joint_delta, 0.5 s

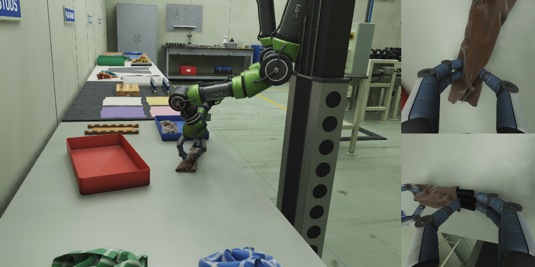R joints 23 -19 80 72 -80 63, 329 -140 849, 20 46 -87, -34 -80 -50, 29, tips 0 -24 145, 12 23 146, -12 23 147. L joints -26 5 70 15 -104 9, 390 19 851, 10 -20 -97, -97 21 -15, 21, tips 0 20 146, 12 -18 146, -12 -18 146. Torso joints 830. Base. Camera 637 1257 1316, -22 -93 -29, -98 21 4

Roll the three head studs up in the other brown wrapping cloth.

R471505497512524510500t500500500i500500500m500500500 L500502496501502499499t500499500i500500500m500500500 B500500500
